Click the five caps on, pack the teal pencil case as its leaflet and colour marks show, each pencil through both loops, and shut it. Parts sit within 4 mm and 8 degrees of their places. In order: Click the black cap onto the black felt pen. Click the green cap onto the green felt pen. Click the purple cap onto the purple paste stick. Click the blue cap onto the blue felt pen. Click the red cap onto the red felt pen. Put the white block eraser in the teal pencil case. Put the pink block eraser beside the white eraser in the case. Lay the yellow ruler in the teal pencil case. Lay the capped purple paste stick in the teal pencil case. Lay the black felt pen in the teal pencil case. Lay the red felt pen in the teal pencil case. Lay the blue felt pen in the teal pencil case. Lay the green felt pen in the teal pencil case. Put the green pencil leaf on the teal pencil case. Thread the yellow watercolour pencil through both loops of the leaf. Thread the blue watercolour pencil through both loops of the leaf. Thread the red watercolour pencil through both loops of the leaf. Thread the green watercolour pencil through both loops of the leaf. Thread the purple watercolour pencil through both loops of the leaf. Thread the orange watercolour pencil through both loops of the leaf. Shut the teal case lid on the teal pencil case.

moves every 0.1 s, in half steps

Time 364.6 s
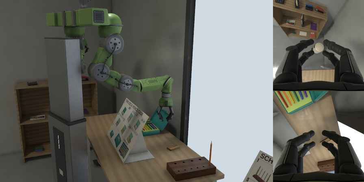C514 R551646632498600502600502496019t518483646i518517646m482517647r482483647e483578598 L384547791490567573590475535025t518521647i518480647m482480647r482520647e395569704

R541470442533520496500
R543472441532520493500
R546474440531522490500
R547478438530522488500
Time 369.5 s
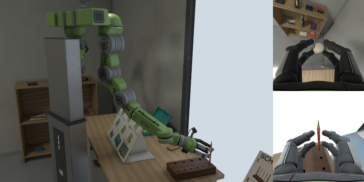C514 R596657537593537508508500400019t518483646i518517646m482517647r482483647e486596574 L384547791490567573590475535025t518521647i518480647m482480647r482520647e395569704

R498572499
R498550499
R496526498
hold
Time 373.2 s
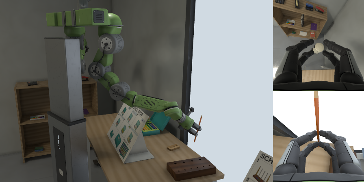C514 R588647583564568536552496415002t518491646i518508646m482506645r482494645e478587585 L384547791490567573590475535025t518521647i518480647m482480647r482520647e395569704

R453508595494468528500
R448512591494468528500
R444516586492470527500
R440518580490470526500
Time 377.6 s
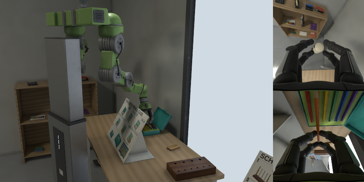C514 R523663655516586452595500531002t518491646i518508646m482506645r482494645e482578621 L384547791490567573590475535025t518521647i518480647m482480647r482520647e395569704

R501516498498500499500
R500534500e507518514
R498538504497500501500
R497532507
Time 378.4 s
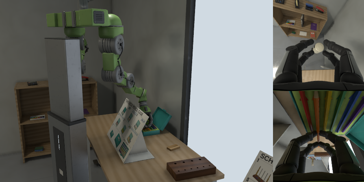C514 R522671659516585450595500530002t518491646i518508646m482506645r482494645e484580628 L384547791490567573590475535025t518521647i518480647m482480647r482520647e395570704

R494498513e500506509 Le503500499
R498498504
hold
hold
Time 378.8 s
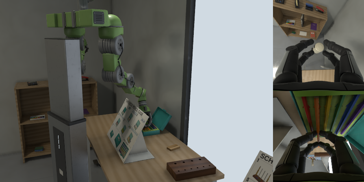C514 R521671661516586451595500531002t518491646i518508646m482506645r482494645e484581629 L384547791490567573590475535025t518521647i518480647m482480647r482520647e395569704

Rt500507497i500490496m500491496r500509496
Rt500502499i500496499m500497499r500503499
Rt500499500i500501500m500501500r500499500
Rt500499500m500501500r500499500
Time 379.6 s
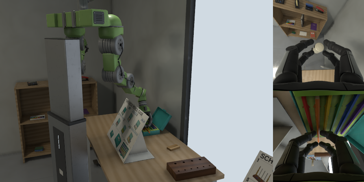C514 R521671661515586451595500531007t518488646i518511647m482508646r482492646e484581629 L384547791490567573590475535025t518521647i518480647m482480647r482520647e395569704

Rt500501500m500502500r500498500
Rm500502500r500498500
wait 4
Rt500498501i500502500m500503501r500497501
hold
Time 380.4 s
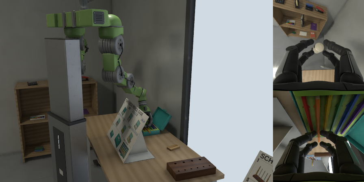C514 R521671661515586451595500531007t518488646i518512647m482511646r482489646e484581629 L384547791490567573590475535025t518521647i518480647m482480647r482520647e395569704

hold
Rm500501500r500499500
hold
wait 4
R506494478502500501500t500506500i500495500m500495500r500505500
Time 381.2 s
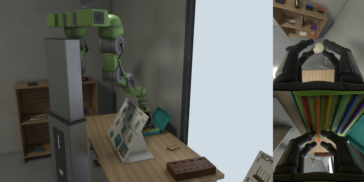C514 R521671661515586451595500531010t518487647i518513647m482513647r482487646e484581629 L384547791490567573590475535025t518521647i518480647m482480647r482520647e395569704

R511490459
R516492439503500499500t500506500i500495500m500495500
R520496430503500499500t500505500i500494500m500495500r500505500
R522498424m500495500r500505500
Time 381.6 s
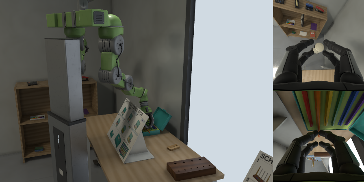C514 R524670651515587453595500531000t518494647i518508647m482508647r482492647e482583618 L384547791490567573590475535025t518521647i518480647m482480647r482520647e395569704

R522500429t500504498i500494497m500494498r500505498
R517510444500500500500t500505498i500493497r500505498
R510516465m500495498r500505498
R502512490t500505498i500493498m500494498r500506498
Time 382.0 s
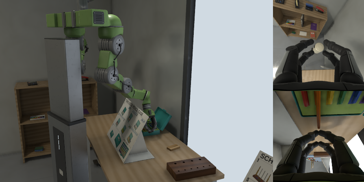C514 R527672640515587453595500530000t518495647i518507647m482506647r482493647e480585610 L384547791490567573590475535025t518521647i518480647m482480647r482520647e395569704

R496504509
R493500523
R491500529t500503498i500495497m500495498r500505498
R489498532t500506497i500491496m500491496r500509496
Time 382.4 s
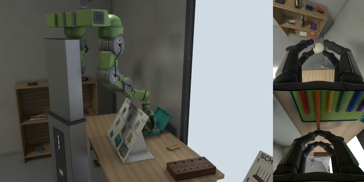C514 R527672644515587453595500531000t518495647i518506647m482506647r482494647e481584614 L384547791490567573590475535025t518521647i518480647m482480647r482520647e395569704

R487500532t500510495i500485493m500486493r500514493
R491498529t500512495i500483492m500484492r500516492
R492500521
R494498517
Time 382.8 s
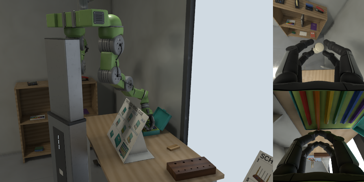C514 R524672650515587453595500531000t518496647i518506647m482505647r482494646e482583619 L384547791490567573590475535025t518521647i518480647m482480647r482520647e395569704

R492500516t500509496i500486494m500487494r500512495
R494500517t500508496i500487494m500488495
R494500517
R496500509t500507497i500489495m500490496r500510496
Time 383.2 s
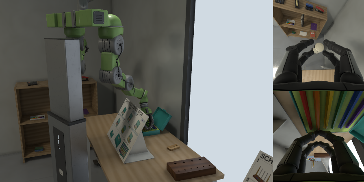C514 R523672654515587453595500531000t518496647i518507647m482505647r482494647e483583622 L384547791490567573590475535025t518521647i518480647m482480647r482520647e395569704

R499498502t500506497i500490496m500491496r500508496
R500488496t500504498i500493497m500495497r500505497
R501478494
R501482494t500506497i500491496m500493496r500508497
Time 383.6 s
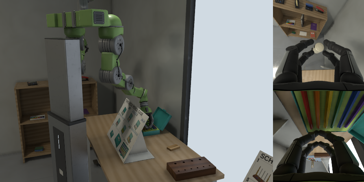C514 R523670654515587453595500531000t518495647i518507647m482506647r482494646e483582621 L384547791490567573590475535025t518521647i518480647m482480647r482520647e395569704

Rt500508496i500488494m500489495r500511495
R501498498t500509496i500486494m500488495r500512495
Rt500510496i500485493m500486494r500513494
Rt500511495i500484492m500485493r500515493
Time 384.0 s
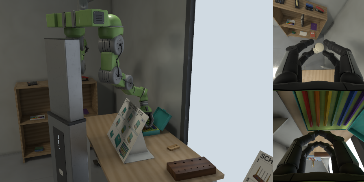C514 R523669654515587453595500531000t518496647i518507647m482505647r482494646e482582621 L384547791490567573590475535025t518521647i518480647m482480647r482520647e395569704

Rt500508496i500488494m500489495r500510495
Rt500502498i500495497m500496498r500504498
Rm500497498r500503498
Rt500503498m500496498r500504498
R499496497t500503498i500495498m500496498
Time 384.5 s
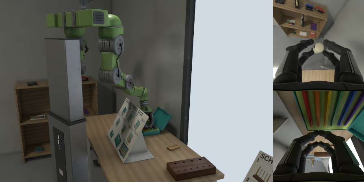C514 R523669654515587453595500531000t518495646i518507647m482506646r482493646e482582621 L384547791490567573590475535025t518521647i518480647m482480647r482520647e395569704

R501478498t500495500i500503500m500504500r500497500
R506458505503498499500t500481501i500517501m500518501r500483501
R522442524514496498500t500477500i500526500m500527500r500474500
R539438540525494494500t500478500i500523500r500477500
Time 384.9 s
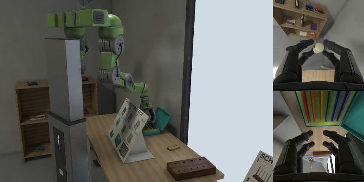C514 R526661658517590459595497532034t518475647i518525647m482525647r482476647e482579619 L384547791490567573590475535025t518521647i518480647m482480647r482520647e395569704

R550442552533494491500
R557452558533494491500
R562460560534496489500
R565468564534496489500
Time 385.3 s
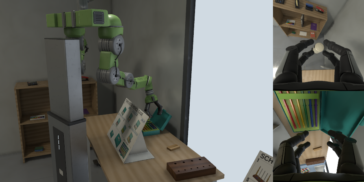C514 R538652671524595481593483533052t518466647i518534647m482533646r482466646e483578617 L384547791490567573590475535025t518521647i518480647m482480647r482520647e395569704

R564478566533496487500t500501500i500499500r500501500
R565484568533496487500r500501500
R560490566531496486500m500499500
R553494560528496487500
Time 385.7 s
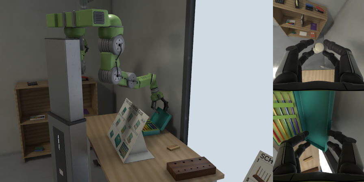C514 R551649685533595502590468530050t518467647i518533647m482533646r482467647e487578620 L384547791490567573590475535025t518521647i518480647m482480647r482520647e395569704

R539498545523496489500
R526500530517496492500
R511502514509498495500
hold
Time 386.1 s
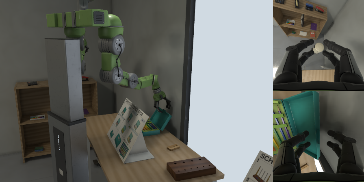C514 R556649692537592511588462528050t518467647i518533647m482533647r482467647e489579622 L384547791490567573590475535025t518521647i518480647m482480647r482520647e395569704

hold
hold
hold
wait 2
R496522498
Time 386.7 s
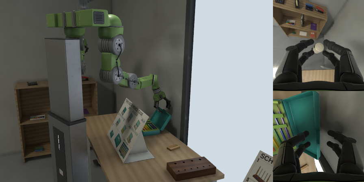C514 R556649692537592511588461528050t518467647i518533647m482533647r482467647e489580621 L384547791490567573590475535025t518521647i518480647m482480647r482520647e395569704

R491544500503498499500
R487556499
R483546494502498501500
R475516488500500504500
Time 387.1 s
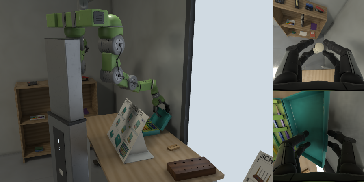C514 R554658692537592512588461529050t518467647i518533647m482533647r482467647e488582621 L384547791490567573590475535025t518521647i518480647m482480647r482520647e395569704

R463488485
R453468482499500506500e476504476 Le503500499
R446464479496500509500
R440462478495500511500
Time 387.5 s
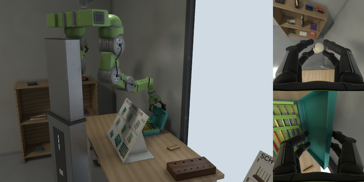C514 R545654689533594511589465529050t518467647i518533647m482533647r482467647e484583616 L384547791490567573590475535025t518521647i518480647m482480647r482520647e395569704

R434466476497500512500
R430476476497500512500
R430484476497500512500
R428494475494500513500
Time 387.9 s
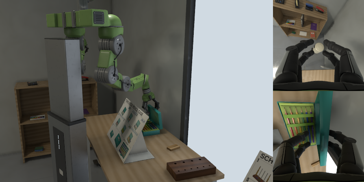C514 R531649684526596510591472530050t518467647i518533647m482533647r482467647e478582610 L384547791490567573590475535025t518521647i518480647m482480647r482520647e395569704

R427504472494500513500
R429516473496500514500
R430526474496500514500
R436536476496500514500
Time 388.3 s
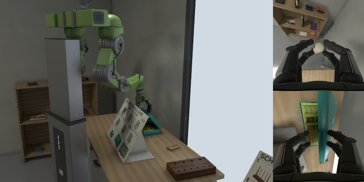C514 R516652679518598506593481531050t518467647i518533647m482533647r482467647e474581605 L384547791490567573590475535025t518521647i518480647m482480647r482520647e395569704

R441544479496500514500
R447554482496500514500
R455558483497500512500
R467554486498500510500
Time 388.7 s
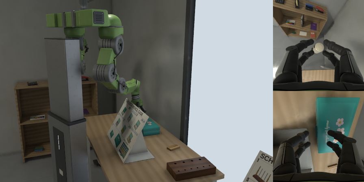C514 R504662675509600503594490531050t518467647i518533647m482533647r482467647e472583603 L384547791490567573590475535025t518521647i518480647m482480647r482520647e395569704

R476546489498500510500
R487534494
R495522496
R499510497
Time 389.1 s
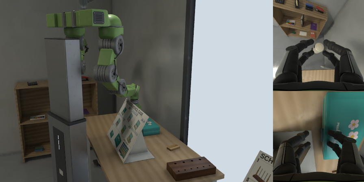C514 R501670674505600502595494531049t518467647i518533647m482533646r482467647e472585604 L384547791490567573590475535025t518521647i518480647m482480647r482520647e395569704

hold
Ri500501500
hold
R500500496
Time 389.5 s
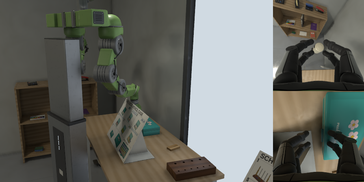C514 R501670674506600502595494531050t518467647i518533646m482533646r482467647e472585604 L384547791490567573590475535025t518521647i518480647m482480647r482520647e395569704

R502480496
R506454496
R518430486
R529420472
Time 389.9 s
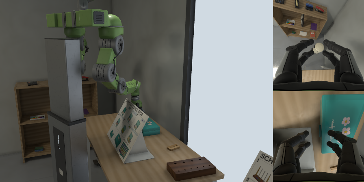C514 R504660673505600502595494532050t518467647i518533646m482533646r482467647e472583602 L384547792490567573590475535025t518521647i518480647m482480647r482520647e395569704

R542422453
R550428440
R556432433e492484470 Le501500498
R556432433
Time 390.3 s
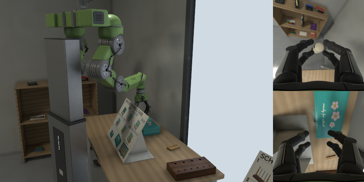C514 R514645662505600503595494532050t518467647i518533646m482533646r482467647e470578595 L384547791490567573590475535025t518521647i518480647m482480647r482520647e395569704

R555434435
R551440438
R539452450
R528466464
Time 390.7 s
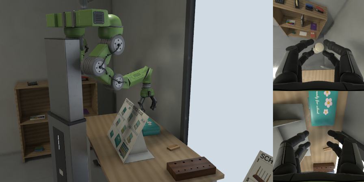C514 R523634651505600503595495532050t518467647i518533646m482533646r482467647e468574592 L384547791490567573590475535025t518521647i518480647m482480647r482520647e395569704

R514482480
hold
hold
hold
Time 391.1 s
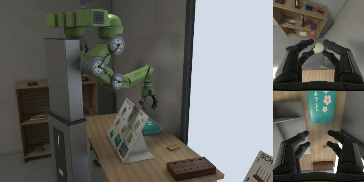C514 R524633650505600502595495532050t518467647i518533646m482533646r482467647e468574591 L384547791490567573590475535025t518521647i518480647m482480647r482520647e395569704

hold
hold
hold
hold
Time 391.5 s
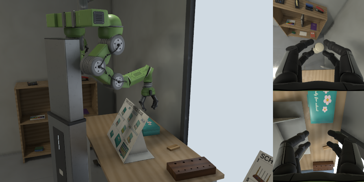C514 R524633650505600502595495532050t518467647i518533646m482533646r482467647e468574591 L384547791490567573590475535025t518521647i518480647m482480647r482520647e395569704

hold
hold
hold
hold
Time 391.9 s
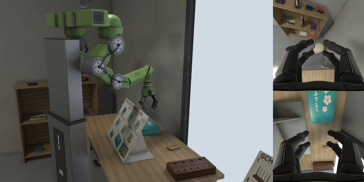C514 R524633650505600502595495532050t518467647i518533646m482533646r482467647e468574592 L384547791490567573590475535025t518521647i518480647m482480647r482520647e395569704

done
